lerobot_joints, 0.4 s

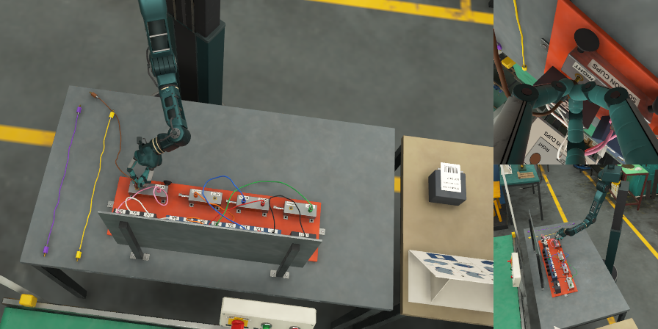R joints -53 15 69 -67 -83 -47, 489 258 74, 65 7 -76, -43 85 -29, 0, tips 0 -12 152, 0 0 146, -11 6 152. Torso joints 825. Base. Camera 864 904 1927, -34 -19 -92, -62 78 6
{"j1.pos": -52.9, "j2.pos": 14.8, "j3.pos": 69.5, "j4.pos": -67.5, "j5.pos": -83.4, "j6.pos": -47.0, "grip.pos": 0, "thumb_x.pos": 0.0, "thumb_y.pos": -11.8, "thumb_z.pos": 151.7, "index_x.pos": -0.1, "index_y.pos": -0.1, "index_z.pos": 146.2, "middle_x.pos": -11.1, "middle_y.pos": 6.4, "middle_z.pos": 151.9, "t1.pos": 825.0, "forward.pos": 0.0, "left.pos": 0.0, "turn_left.pos": 0.0}

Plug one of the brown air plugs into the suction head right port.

{"j1.pos": -52.8, "j2.pos": 15.1, "j3.pos": 67.9, "j4.pos": -67.7, "j5.pos": -82.8, "j6.pos": -45.8, "grip.pos": 1, "thumb_x.pos": 1.0, "thumb_y.pos": 2.7, "thumb_z.pos": 144.2, "index_x.pos": -9.1, "index_y.pos": -5.1, "index_z.pos": 139.6, "middle_x.pos": 9.8, "middle_y.pos": -8.6, "middle_z.pos": 136.5, "t1.pos": 825.0, "forward.pos": 0.2, "left.pos": 0.0, "turn_left.pos": 0.0}
